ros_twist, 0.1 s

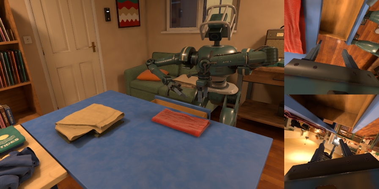R 376 -90 829, 44 86 -26, -79 23 -57, 50. L 441 72 872, -3 1 -100, -100 1 3, 72. Base. Camera 1421 423 1311, -71 -59 -37, -62 78 -6

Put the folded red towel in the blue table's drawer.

right_twist: {linear: {x: 0.122, y: 0.018, z: 0.024}, angular: {x: -0.39, y: 0.30, z: -0.01}}
right_gripper: {position: 0.050}
left_twist: {linear: {x: 0.082, y: 0.029, z: 0.005}, angular: {x: 0.00, y: 0.00, z: 0.00}}
left_gripper: {position: 0.072}
cmd_vel: {linear: {x: 0.000, y: 0.000}, angular: {z: 0.00}}
